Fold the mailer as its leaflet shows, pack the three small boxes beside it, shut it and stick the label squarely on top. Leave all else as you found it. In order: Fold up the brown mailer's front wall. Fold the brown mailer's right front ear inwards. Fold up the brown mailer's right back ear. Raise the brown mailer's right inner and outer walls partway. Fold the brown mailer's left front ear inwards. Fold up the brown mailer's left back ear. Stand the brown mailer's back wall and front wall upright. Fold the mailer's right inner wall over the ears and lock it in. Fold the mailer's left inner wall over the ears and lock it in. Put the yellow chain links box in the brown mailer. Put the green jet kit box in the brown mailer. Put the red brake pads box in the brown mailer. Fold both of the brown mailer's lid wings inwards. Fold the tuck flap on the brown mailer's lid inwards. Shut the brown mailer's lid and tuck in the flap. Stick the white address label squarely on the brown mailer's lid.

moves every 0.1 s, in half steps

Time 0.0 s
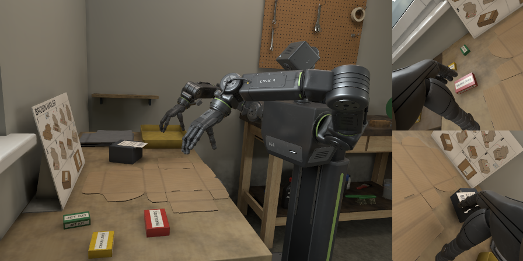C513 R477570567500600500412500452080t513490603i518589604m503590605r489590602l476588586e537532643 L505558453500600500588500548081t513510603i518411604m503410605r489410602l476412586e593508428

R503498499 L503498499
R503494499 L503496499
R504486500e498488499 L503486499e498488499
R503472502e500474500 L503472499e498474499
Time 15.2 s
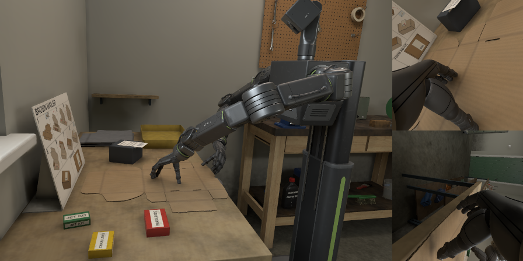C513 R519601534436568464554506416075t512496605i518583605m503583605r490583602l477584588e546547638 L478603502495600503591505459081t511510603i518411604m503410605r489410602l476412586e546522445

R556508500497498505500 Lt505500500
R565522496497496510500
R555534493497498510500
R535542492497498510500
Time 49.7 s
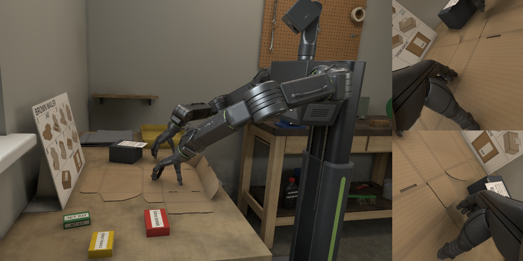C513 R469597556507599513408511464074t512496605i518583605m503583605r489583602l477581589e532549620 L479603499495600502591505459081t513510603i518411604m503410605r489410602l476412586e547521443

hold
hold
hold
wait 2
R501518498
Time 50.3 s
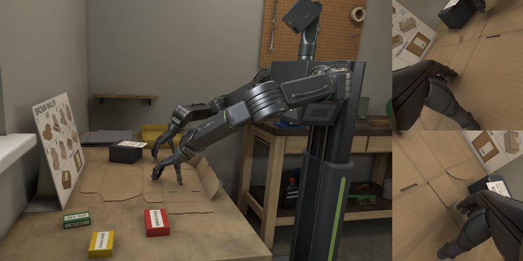C513 R469598556506599514407511464074t512496605i518583605m503583605r489583602l477581589e532549620 L479603499495600502591505459081t513510603i518411604m503410605r489410602l476412586e547521443

R501534494 Lt506487503
R502536485
R504524477
R503510479
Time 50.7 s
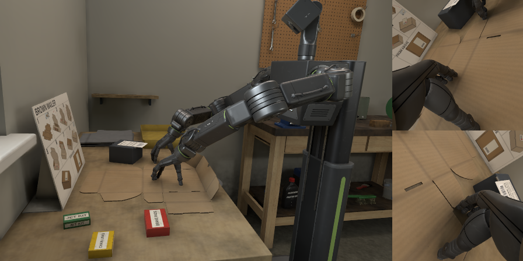C513 R470602555506599514407511464074t512496605i518583605m503583605r489583602l477581589e533551618 L479603499495600502591505459081t513511603i518411604m503410605r489410602l476412586e547521443

R504504486497500501500
R501500494483498497500
R500498500465498493500
R501494503452498491500
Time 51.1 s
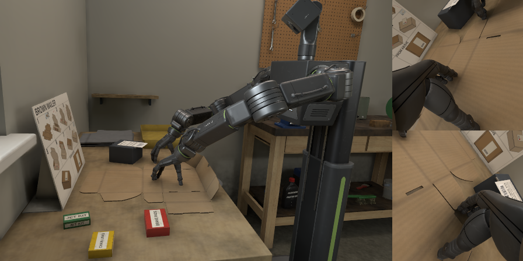C513 R470602554508600504407509463074t512496605i514582605m503583605r489583602l477581589e534551619 L479603499495600502591505459081t512511603i518411604m503410605r489410602l476412586e547521443

R501492505444498488500
R501486503440498488500
R500482500437498489500i506501500
R499476495436500490500 Lt506485504
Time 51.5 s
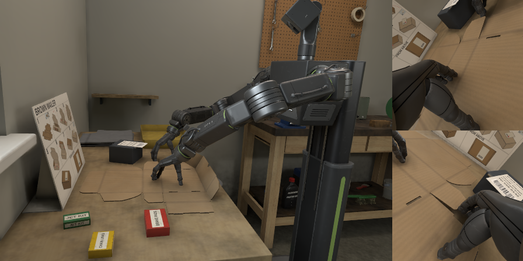C513 R470600554514596474408503461074t512496605i514582605m503583605r489583602l477581589e538551626 L479603499495600502591505459081t512512603i518411604m503410605r489410602l476412586e547521443

R495474488438500491500i507501500
R493470480444500493500i508501500
R494468471453500493500 Lt507484504
R494466462i505501500 Lt508484504
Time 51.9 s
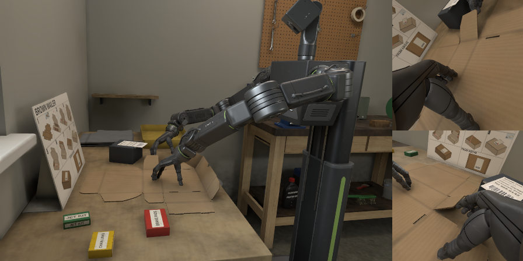C513 R469595550517584448408496462074t512496605i521583605m503583605r489583602l477581589e541552628 L479603499495600502591505459081t512511603i518411604m503410605r489410602l476412586e547521443

R497464454492500498500i502501500
R500468440515498502500
R503474428534498506500
R504482414548500509500
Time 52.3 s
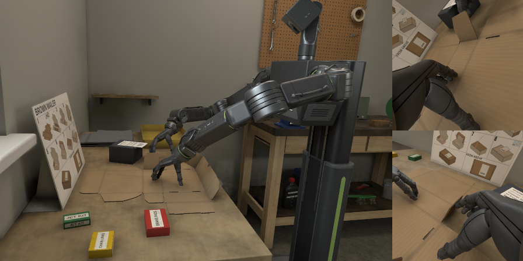C513 R469591541517587454408498461074t512496605i522583605m503583605r489583602l477581589e538552624 L479603499495600502591505459081t512511603i518411604m503410605r489410602l476412586e547521443

R504492407557500510500i499500500e439490413
R503506409558502511500
R501520415556500512500i498500500
R503534432548500509500i498500500 Lt507484504
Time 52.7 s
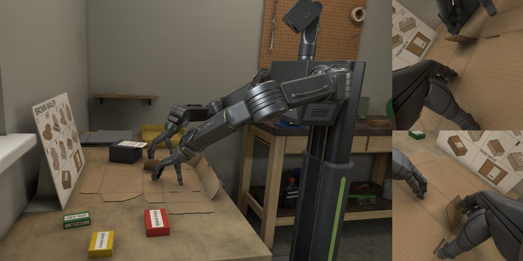C513 R470593529512598482408504461074t512496605i520583605m503583605r489583602l477581589e529551610 L479603499495600502591505459081t513511603i518411604m503410605r489410602l476412586e547521443

R504542446539500509500i498500500
R504542465529500506500i498501500
R504532481519500504500
R504492505510496503500 Lt507484503
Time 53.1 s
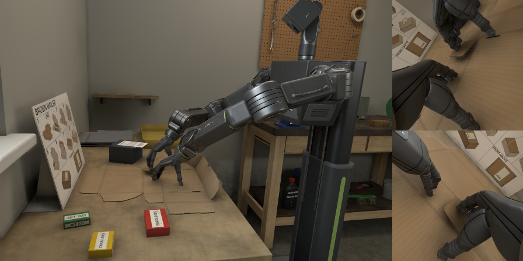C513 R470598524509600497408507462075t512496605i517584605m503583605r489583602l477581589e526552600 L479603499495600502591505459081t513511603i518411604m503410605r489410602l476412586e547521443

R506448522504492505500
R505412535499490506500 Lt506483503
R508398546497488505500i500499500
R515408581e505458591
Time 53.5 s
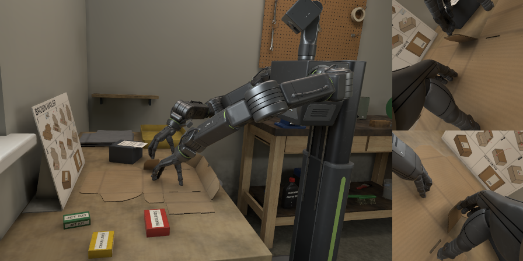C513 R471586529506600497410504458074t512496605i517583605m503583605r489583602l477581589e526549605 L480603499496600502591505459081t513511603i518411604m503410605r489410602l476412586e547520443

R525424619499494502500 Lt506483504
R536450651504500500500
R548474667510502499500
R556502670515506497500
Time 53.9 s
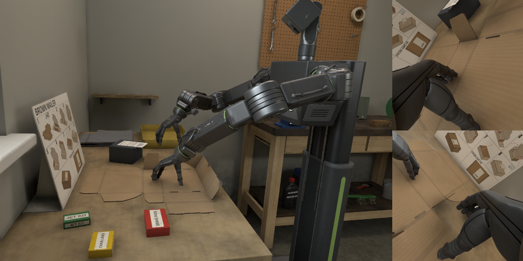C513 R476579551505600499410504457074t512496605i517583605m503583605r489583602l477581589e531543624 L479603499496600502591505459081t513511603i518411604m503410605r489410602l476412586e547521443

R561528665517506498500 Lt506482504
R561562649520508498500
R559588629520508498500
R547598590517506498500
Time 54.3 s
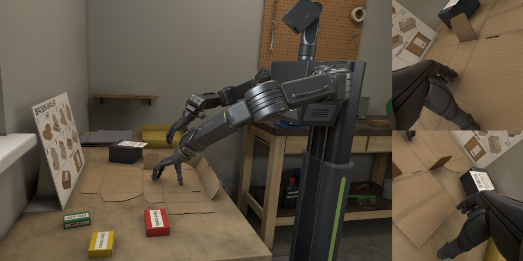C513 R485588574505599509408508462074t512496605i517583605m503583605r489583602l477581589e543537641 L480603499495600502591505459081t512511603i518411604m503410605r489410602l476412586e547521443

R534592552514506499500 Lt507482504
R519564523
R509536508505502499500
hold
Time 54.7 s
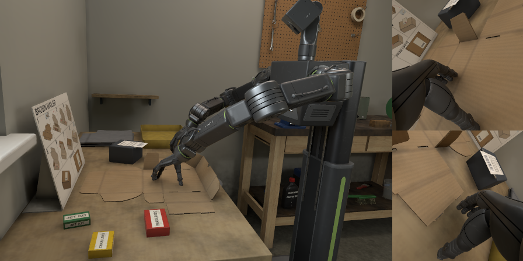C513 R488597579506599513407510464074t512496605i517583605m503583605r489583602l477581589e548539644 L479603499495600502591505459081t513511603i518411604m503410605r489410602l476412586e547521443

hold
hold
hold
R498518496500498500500
R496534491
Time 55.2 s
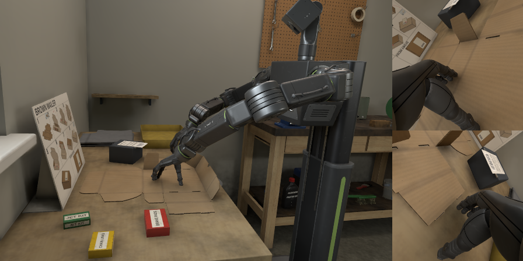C513 R488599578506599513408511463074t512496605i517583605m503583605r489583602l477581589e548539644 L480603499495600502591505459081t513511603i518411604m503410605r489410602l476412586e547521443

R499534481e491516483
R501522475
R501510478
R502504485498500499500
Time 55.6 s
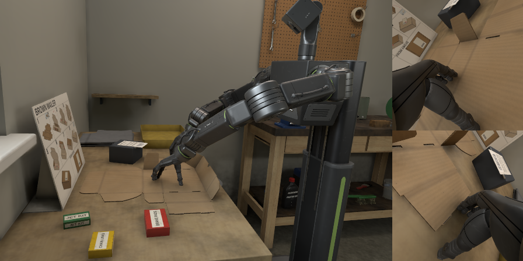C513 R488602576506599513408511463074t512496605i516582605m503583605r489583602l477581589e546541641 L480603499495600502591505459081t513511603i518411604m503410605r489410602l476412586e547521443

R501500494486498496500i502501500
R500498500469498493500
R501494503457498491500
R501490503446498489500
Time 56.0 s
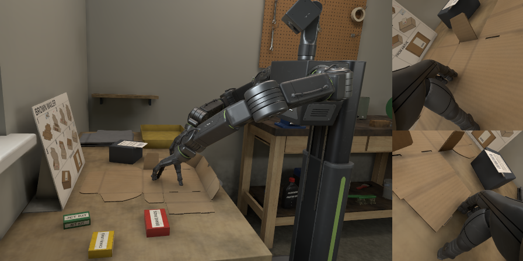C513 R488602576509600499408508462074t512496605i514582605m503583605r489583602l477581589e548540644 L479603499495600502591505459081t512511603i518411604m503410605r489410602l476412586e547521443

R501486503442498489500
R500482500437498489500i505502500
R500476496441500491500i506502500 Lt508481504
R502470489445500491500i507502500
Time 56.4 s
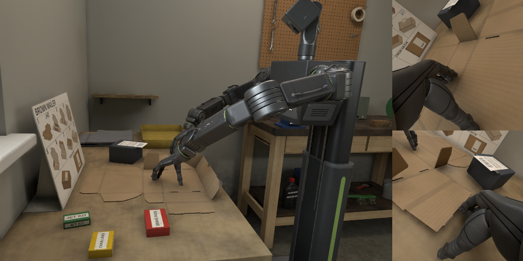C513 R488599576515594469408502460074t512496605i512582605m503583605r489583602l477582589e552535649 L479603499495600502591505459081t512511603i518411604m503410605r489410602l476412586e547521443

R501466482457500494500i508502500
R501464478468500495500i509502500
R503462472480498498500i508502499 Lt509481504
R506462471i507501499
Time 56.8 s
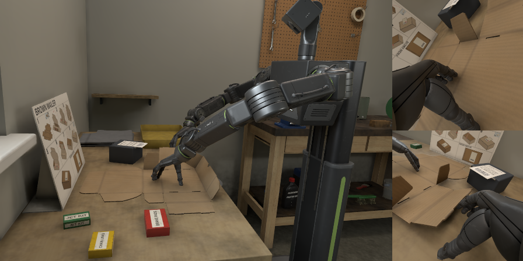C513 R489594572517587454408497461074t512496605i520583605m503583605r489583602l477582589e554533650 L480603499495600502591505459081t513511603i518411604m503410605r489410602l476412586e547521443

R504472477
hold
hold
R501496494i502500501
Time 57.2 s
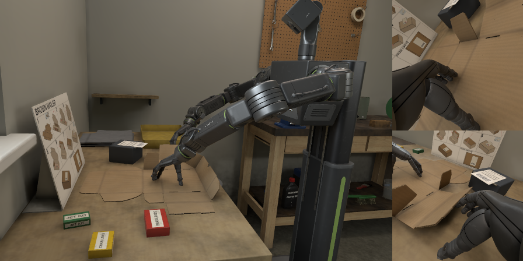C513 R489591570517586453408497460075t512496605i523584605m503583605r489583602l477582589e553532650 L480603499495600502591505459081t513511603i518411604m503410605r489410602l476412586e547520443

Ri501500501
Ri500499501
R501500494i499498501
R506496474500498504500i498498500
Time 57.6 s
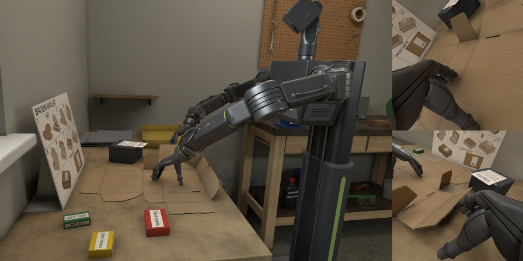C513 R489591570517586453408497460075t512496605i521584606m503583605r489583602l477582589e553532650 L479603499496600502591505459081t513511603i518411604m503410605r489410602l476412586e547520443

R509490452501496510500i498498500
R511488434500486516500i498498500
R510486427502476520500i498500500
R506488431502466524500i498500500
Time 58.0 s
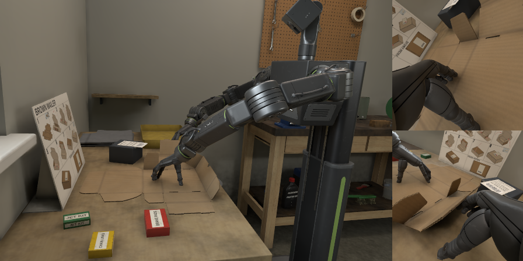C513 R490589561514588454412490454074t512496605i518582606m503583605r489583602l477582589e552535648 L480603499495600502591505459081t513511603i518411604m503410605r489410602l476412586e547520443

R502488437502458524500
R502484441500458523500
R502482441501462519500
R505478436509468517500i501501500
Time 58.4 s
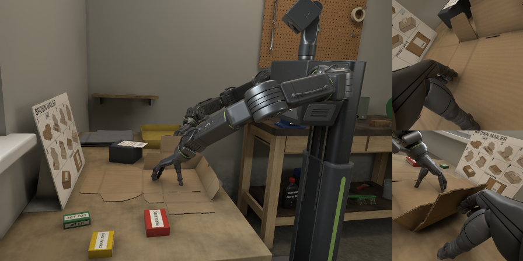C513 R491587553513589457424481438074t512496605i516582606m503583605r489583602l477582589e547538644 L479603499495600502591505459081t513511603i518411604m503410605r489410602l476412586e547520443

R508478428520472517500e454512457
R509484422530478515500i502502500 Lt507481504
R509488426536482514500t500499500m500501500r500501500l500502499
R502486473531486514500i502503499
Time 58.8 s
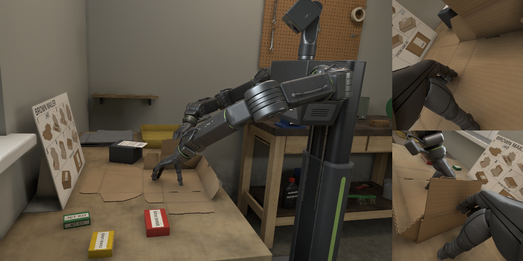C513 R492585542510596473435485425075t512495605i517582606m503583605r489583602l477583588e540541637 L479603499495600502591505459081t513511603i518411604m503410605r489410602l476412586e547520443

R493476528525488512500t500499500r500502500
R485460573522490510500i502504499m500501500
R482444589520490509500t500499500i501504500m500501500r500502500l500501499 L501512503
R484424579520490509500i501504500m500501500 L499484502
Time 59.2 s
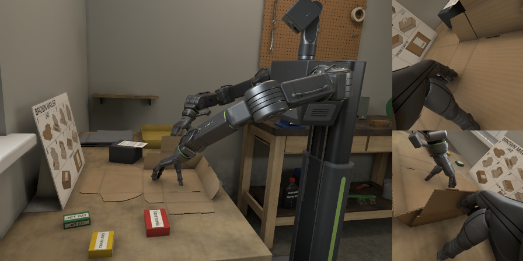C513 R490579551505599485440491420079t512494605i518586605m503584605r489585602l477583588e540536639 L480603499496600502591505459081t513510603i518411604m503410605r489410602l476412586e547520443

R488412551517488510500t501498500m500502500l499502499 L503450499t504489503i500502500m500502500r500502500l500501501
R488416493514480508500 L515414483t501492502i500504501m500503500e524448456
R488432433510472506500i500502500m500502500r500502500l499504498 L537388461502500504500t496506498i500502500m500503500r500502500l500502501e537420436
R494458383507464504500e417516408 L562386441502502501500i500501500m500502500r500502500
